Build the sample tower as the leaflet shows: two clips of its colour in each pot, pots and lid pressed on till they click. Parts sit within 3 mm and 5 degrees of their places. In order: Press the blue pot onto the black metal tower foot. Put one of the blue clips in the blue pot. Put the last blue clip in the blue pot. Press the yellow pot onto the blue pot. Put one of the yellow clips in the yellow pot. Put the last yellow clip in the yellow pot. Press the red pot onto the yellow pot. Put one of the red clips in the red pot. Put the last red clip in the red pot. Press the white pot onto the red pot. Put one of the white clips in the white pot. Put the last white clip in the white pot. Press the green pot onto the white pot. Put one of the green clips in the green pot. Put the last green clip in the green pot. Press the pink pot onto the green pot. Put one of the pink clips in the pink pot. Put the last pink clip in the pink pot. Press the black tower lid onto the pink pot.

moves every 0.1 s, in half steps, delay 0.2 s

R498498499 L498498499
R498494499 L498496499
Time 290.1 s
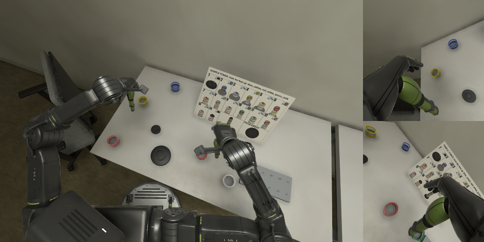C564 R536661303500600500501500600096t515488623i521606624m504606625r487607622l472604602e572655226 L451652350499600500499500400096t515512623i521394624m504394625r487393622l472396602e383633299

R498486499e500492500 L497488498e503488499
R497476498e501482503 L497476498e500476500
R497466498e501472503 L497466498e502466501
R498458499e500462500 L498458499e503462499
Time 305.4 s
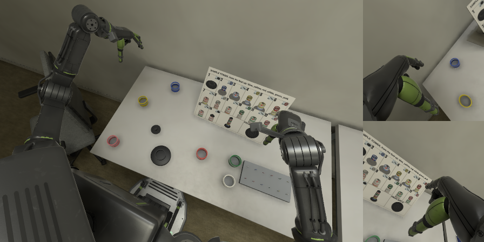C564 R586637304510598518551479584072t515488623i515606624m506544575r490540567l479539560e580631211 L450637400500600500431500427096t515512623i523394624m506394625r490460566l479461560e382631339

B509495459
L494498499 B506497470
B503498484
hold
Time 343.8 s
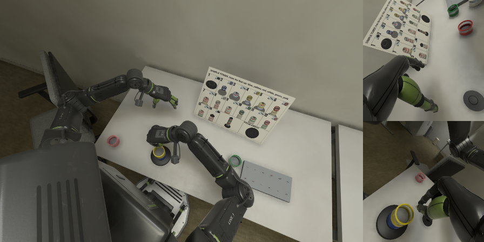C564 R471683307483599502403483517000t516540624i517550625m507545563r490543556l478542551e553665253 L480685357500600500400500497094t515508624i523399625m507399625r491460566l478461559e385653340

hold
hold
hold
R503500495 L502498497
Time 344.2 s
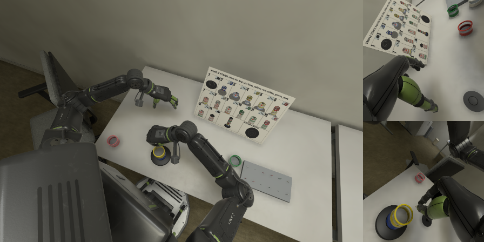C564 R472683307483598503403483517000t516540624i517550625m507545563r490543556l478542551e552665253 L480685357500600500400500497094t515508624i523399625m507399625r491460566l478461559e385653340

hold
hold
hold
R504530486
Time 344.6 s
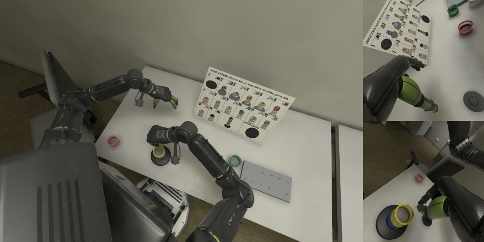C564 R472683306483598503403483517000t516540624i517550625m507545563r490543556l478542551e553665253 L481685357500600500400500497094t515508624i523399625m507399625r491460566l478461559e385653340

R507560476
R509568477t504511496i501489496
R506560487t503508497i501492497
R501536494t501503499i501497499
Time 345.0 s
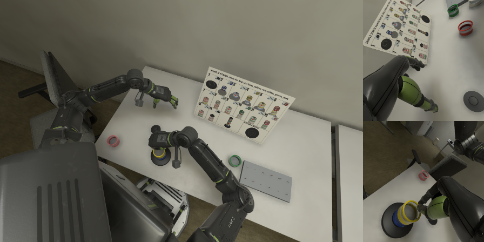C564 R473694303483598503403482517000t516540624i517550625m507545563r490543556l478542551e553670246 L481685357500600500400500497094t515508624i523399625m507399625r491460566l478461559e385653340

R499508497t499499500i500502501
Rt500498500i500504501
R499488497t500496500i499506501
R502468497500504500500t500494500i499512500m500499505r500498504l500498504
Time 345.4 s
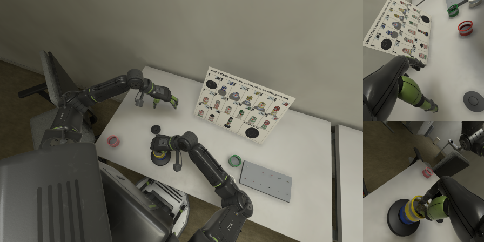C564 R473698303483598503403483517000t515537624i517551625m507545563r490543556l478542551e552672244 L481685357500600500400500497094t515508624i523399625m507399625r491460566l478461559e385653340

R513448494500510500500t500496500i499510500m500499506r500499504l500499503
R542446488499520497500t499493500i498512499m500500506r500499503l501498506e539472482
R574454482499528497500t500496500i499507500m500500502r500499505
R596474477499530497500t500498500i499504500m500500502r500499505l500500503
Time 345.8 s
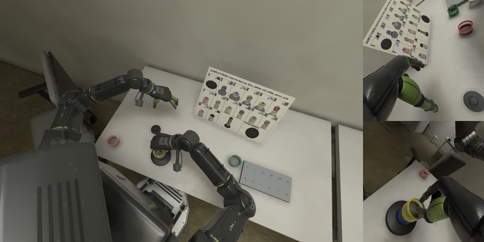C564 R475691302483599504404483522005t515532624i516560625m507544568r490542559l478540554e554670245 L481685357500600500400500497094t515508624i523399625m507399625r491460566l478461559e385653340

R605492475499532497500m500500502r500499505l500500502
R606504476498532496500r500500502l500500502
R604508477497530498500m500500502r500500501
R605508478497532498500m500500502
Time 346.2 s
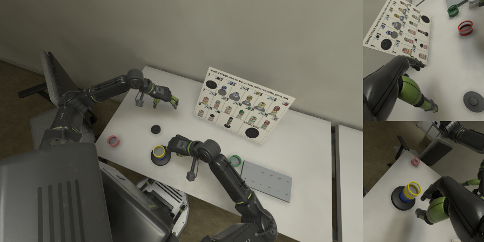C564 R497686298487599507412485545011t515528624i515565625m507544571r490540565l478540558e566664230 L481685357500600500400500497094t515508624i523399625m507399625r491460566l478461559e385653340

R605508478498532496500m500500502
R605510478498532496500m499500502
R605512478499532497500
R605512478498532496500m500500501
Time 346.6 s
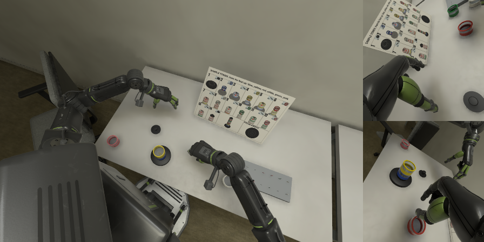C564 R520688293491599508425488565011t515529624i515565625m507544573r490540566l478539559e573658210 L481685357500600500400500497094t515508624i523399625m507399625r491460566l478461559e385653340

R605510478498530496500
R602510479497530498500
R605512478497532498500
R605512478497532498500
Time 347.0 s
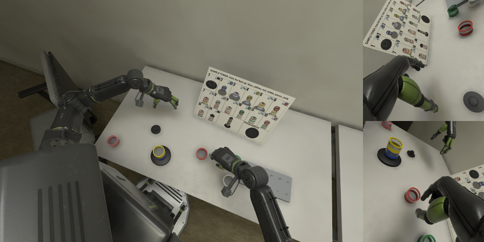C564 R546691288494600508444490582011t515529624i515565625m506544574r490540566l478539559e575648191 L481685357500600500400500497094t515508624i523399625m507399625r491460566l478461559e385653340

R602510479497532498500
R604510480498532496500
R604510480498532496500
R602512479497532498500
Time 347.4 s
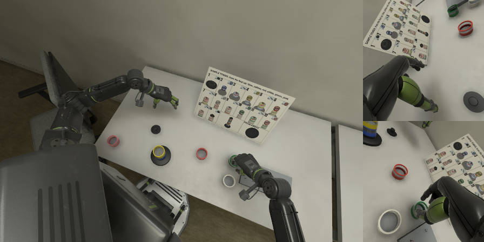C564 R567694283497600507463492593011t515529624i515565625m507544574r490540566l478539559e575643185 L481685357500600500400500497094t515508624i523399625m507399625r491460566l478461559e385653340

R604510480498532499500
R604510480498530499500
R602512479497530498500
R602510479497532498500
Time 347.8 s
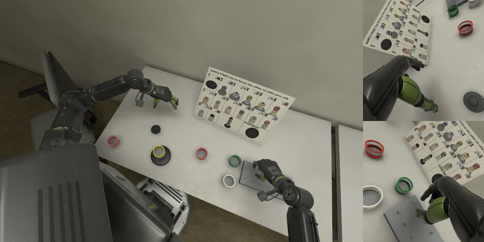C564 R590697279499600506486494599011t515529624i515565625m507544574r490540566l478539559e574640181 L481685357500600500400500497094t515508624i523399625m507399625r491460566l478461559e385653340

R604510480497532498500e506504518
R604510480496532500500
R602514479496532500500
R593530482497532498500
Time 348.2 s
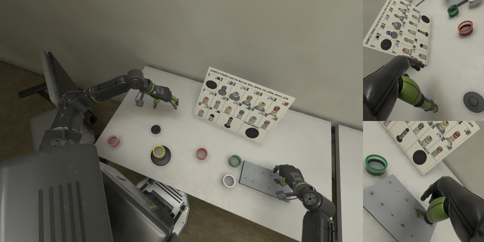C564 R614700274500600503510497599011t515529624i515565625m507544574r490540566l478539559e575641183 L481685357500600500400500497094t515508624i523399625m507399625r491460566l478461559e385653340

R579544485497530498500
R548552490498522499500
R517548496498512499500
R500528500499506497500
